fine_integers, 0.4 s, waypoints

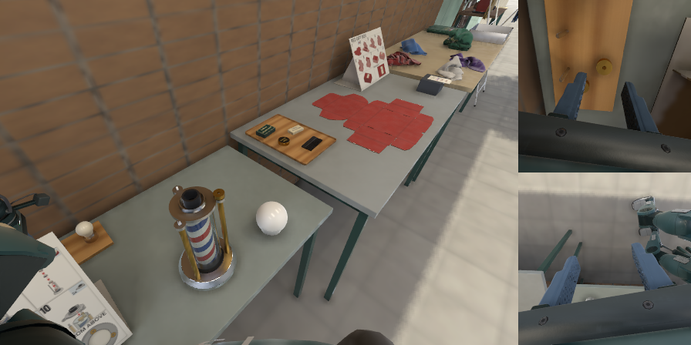R 330 -310 431, -1 0 -100, -100 9 1, 64. L 201 691 98, -1 0 -100, -48 -88 1, 44. Base. Head 22 41. Camera 107 32 669, 70 28 -66, 38 -93 0
32971,-31022,43060,21142,-23175,-44,6419,20077,69057,9804,30397,-7700,-66,4423,0,0,0,3856,7210

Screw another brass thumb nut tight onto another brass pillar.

32960,-31048,43055,21141,-23173,-43,6419,19840,69198,7502,30658,-7072,9,4423,-1,0,0,3851,7209
